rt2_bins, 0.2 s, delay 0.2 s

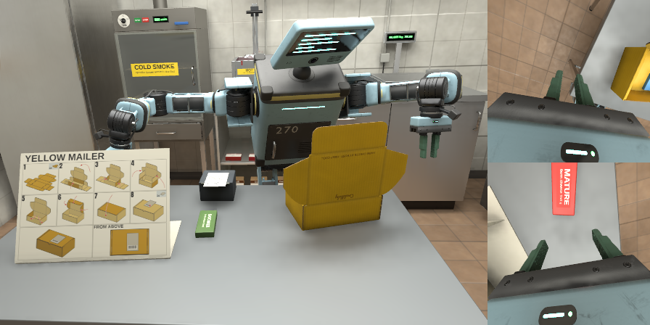R 327 -707 97, -5 -24 -97, -98 20 0, 85. L 498 329 170, 17 -1 -99, -1 -100 1, 24. Base. Camera 1484 -357 583, -92 8 -37, 10 99 -4

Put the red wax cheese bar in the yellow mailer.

0 119 94 125 130 128 103 57 128 128 128 128 128 128 198 128 128 128
